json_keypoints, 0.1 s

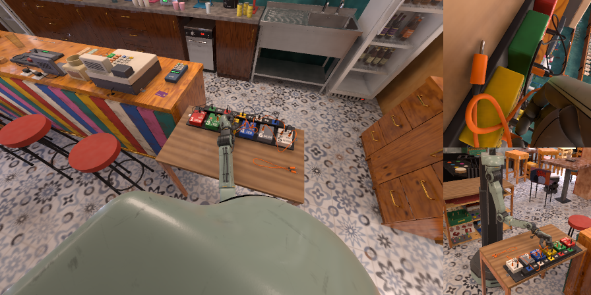R 670 381 69, 93 -15 -34, 16 99 0, 0, tips 23 43 128, 25 69 127, 8 53 81, -13 49 72. Base. Head 38 57. Camera 87 43 772, 44 33 -84, 61 -79 0
{"arm": {"points": [558.3, 399.0, 109.6, 668.1, 370.9, 69.0, 671.4, 390.7, 69.0], "thumb": [23.2, 43.1, 128.1], "index": [24.7, 69.3, 127.5], "middle": [8.3, 52.9, 80.6], "ring": [-13.4, 48.6, 72.3]}, "base": [0.0, 0.0, 0.000], "head": [0.655, 0.988]}

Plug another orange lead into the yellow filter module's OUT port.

{"arm": {"points": [547.8, 401.1, 131.0, 656.1, 373.3, 86.3, 659.3, 393.0, 86.2], "thumb": [26.2, 67.1, 113.1], "index": [28.7, 49.3, 116.5], "middle": [8.2, 52.9, 77.8], "ring": [-13.4, 49.6, 69.3]}, "head": [0.653, 0.988]}
